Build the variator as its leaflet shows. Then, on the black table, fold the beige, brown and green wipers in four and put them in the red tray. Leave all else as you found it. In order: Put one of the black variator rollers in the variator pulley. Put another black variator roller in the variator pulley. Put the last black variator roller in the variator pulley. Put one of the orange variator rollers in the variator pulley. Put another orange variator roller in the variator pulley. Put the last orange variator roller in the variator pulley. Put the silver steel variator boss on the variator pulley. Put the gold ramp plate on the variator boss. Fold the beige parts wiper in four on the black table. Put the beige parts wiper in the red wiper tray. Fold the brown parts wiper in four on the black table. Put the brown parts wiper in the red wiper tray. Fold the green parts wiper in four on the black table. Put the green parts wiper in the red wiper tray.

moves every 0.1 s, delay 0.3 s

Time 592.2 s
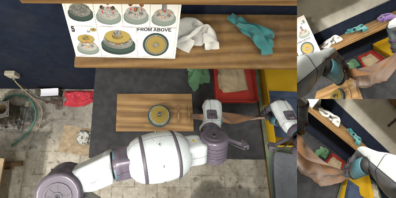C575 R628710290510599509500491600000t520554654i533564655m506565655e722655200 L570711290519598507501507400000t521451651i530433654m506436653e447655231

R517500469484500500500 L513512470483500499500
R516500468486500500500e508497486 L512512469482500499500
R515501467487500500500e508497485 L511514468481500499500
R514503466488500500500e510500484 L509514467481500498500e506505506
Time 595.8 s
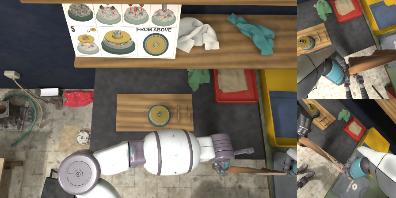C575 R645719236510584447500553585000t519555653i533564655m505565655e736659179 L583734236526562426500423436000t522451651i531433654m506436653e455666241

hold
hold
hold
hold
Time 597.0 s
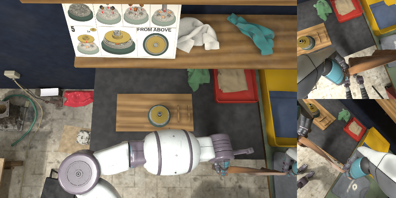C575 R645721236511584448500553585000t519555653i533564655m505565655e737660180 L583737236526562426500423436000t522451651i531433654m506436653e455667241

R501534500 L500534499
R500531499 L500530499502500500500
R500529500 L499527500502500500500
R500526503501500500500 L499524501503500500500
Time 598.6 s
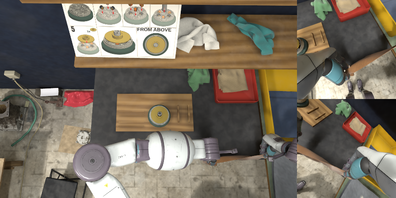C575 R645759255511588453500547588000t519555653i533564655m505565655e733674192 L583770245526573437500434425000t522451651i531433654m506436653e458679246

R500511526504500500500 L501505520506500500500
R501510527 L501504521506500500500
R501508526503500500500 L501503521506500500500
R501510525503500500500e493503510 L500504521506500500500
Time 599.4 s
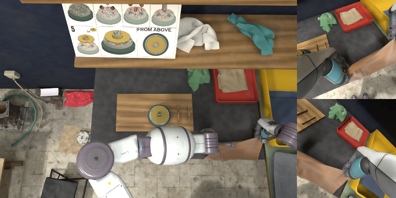C575 R646767276510591460500540592000t519555653i533564655m505565655e727679201 L584774262526582450500448415000t522451651i531433654m506436653e461680247

R502509523503500500500 L501504521505499499500
R501509521503500500500 L500504520505499500500
R501511520 L500504519505500500500e505500503
R501511520e491504510 L500504519505500500500e503499503
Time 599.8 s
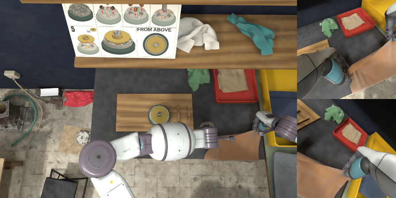C575 R646771286511593464500536593000t519555653i533564655m505565655e724681205 L584776271526585455500453412000t522451651i531433654m506436653e462680248

R501511519 L501504519505500500500e505500503
R501510519 L501504518505500500500e502501502
R501511517 L500505516505500500500e503502502
R500510513 L500504513504499500500
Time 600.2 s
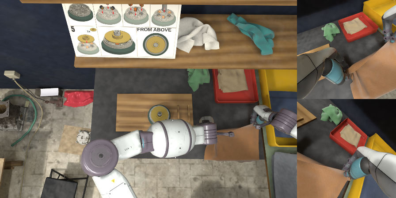C575 R646775294511593465500535594000t519555653i533564655m505565655e720684209 L584778279526588460500459409000t522451651i531433654m506436653e464681249

R501506510 L500502510503500500500
R501505506 L500502505502500500500
R500502503 L500501503
hold
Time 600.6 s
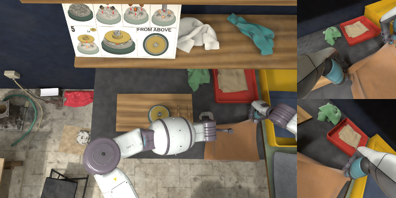C575 R647779301511593465500535594000t519555653i533564655m505565655e716686214 L585779286526590466500465407000t522451651i531433654m506436653e466682251

hold
hold
hold
hold
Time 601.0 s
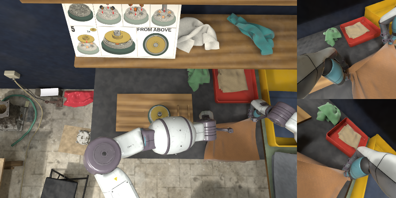C575 R646780302511593466500534594000t519555653i533564655m505565655e716686214 L585780287526591467500465406000t522451651i531433654m506436653e466682251

hold
hold
hold
hold
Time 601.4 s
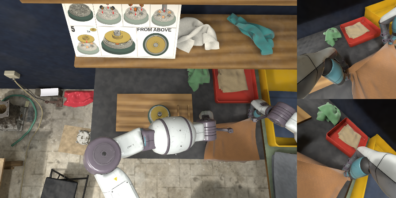C575 R646780302511593466500534594000t519555653i533564655m505565655e716686214 L585780287526591467501465406000t522451651i531433654m506436653e466682251

hold
hold
hold
hold
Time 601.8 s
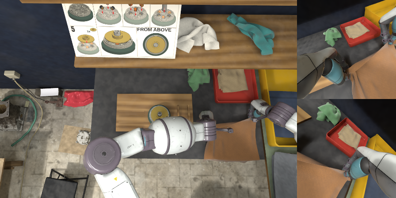C575 R646780302511593466500534594000t519555653i533564655m505565655e716686214 L585780287526591467501465406000t522451651i531433654m506436653e466682251

R500500503 L499500503
R500500506 L499500505
R500501509 L500500508
R501501510 L500500510
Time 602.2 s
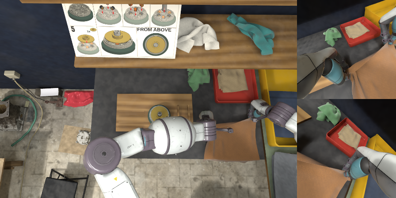C575 R646780302511593466500534594000t519555653i533564655m505565655e716686214 L585780287526591467501465406000t522451651i531433654m506436653e466682251

R501500511 L500500512
R500500512 L500500512
R500500510 L500500510
R500500507 L500500507
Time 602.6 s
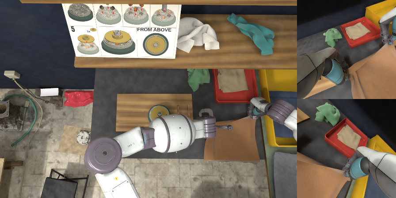C575 R647780305511593466500534594000t519555653i533564655m505565655e714687215 L585780290526591467501465406000t522451651i531433654m506436653e466682251

R500500504 L499500504
R500500502 L500500502
R501500501
hold
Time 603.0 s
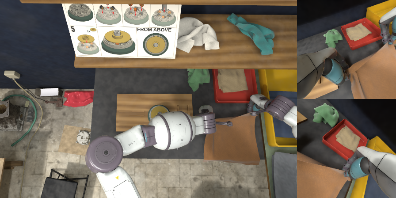C575 R646780309511593466500534594000t519555653i533564655m505565655e712688217 L585780294526591467500465406000t522451651i531433654m506436653e467682252

hold
hold
L499500500
hold
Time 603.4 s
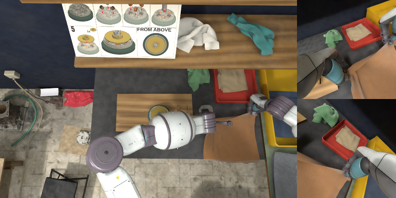C575 R646780309511593466500534594000t519555653i533564655m505565655e712688218 L585780294526591467501465406000t522451651i531433654m506436653e467683252

hold
hold
hold
hold
hold
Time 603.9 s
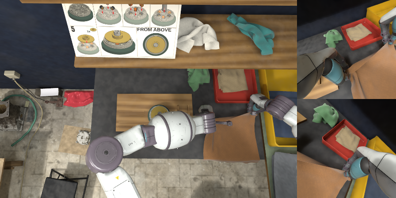C575 R646780309511593466500534594000t519555653i533564655m505565655e712688218 L585780294526591467501465406000t522451651i531433654m506436653e467683252

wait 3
R500500501 L500500502e502497501
R500500502 L500500503
R500500504e497497503 L499500506
R500500505 L499499507
R499500505 L499499508
